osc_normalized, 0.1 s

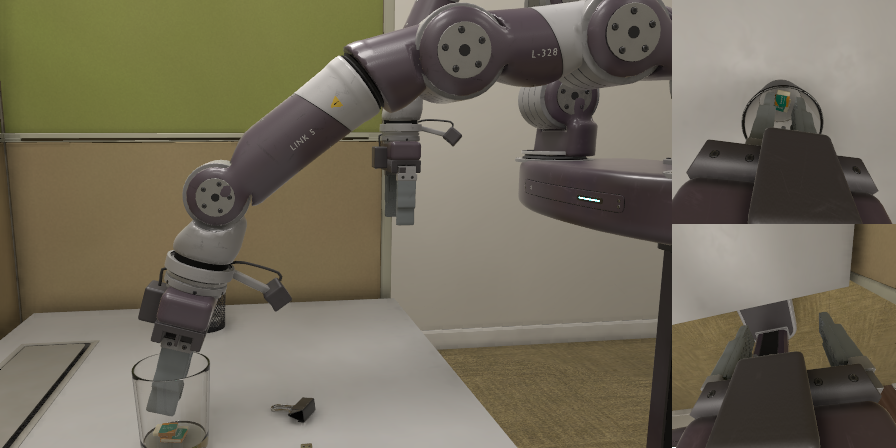R 338 -190 198, 0 0 -100, -3 -100 0, 85. L 676 158 60, 28 -2 -96, -4 -100 1, 24. Camera 574 745 335, -13 -98 -16, -99 14 0

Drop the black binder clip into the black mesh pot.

[0.078, 0.107, -0.052, -0.012, -0.014, -0.043, -0.60, 0.000, 0.000, 0.098, 0.000, 0.000, 0.000, 0.48]
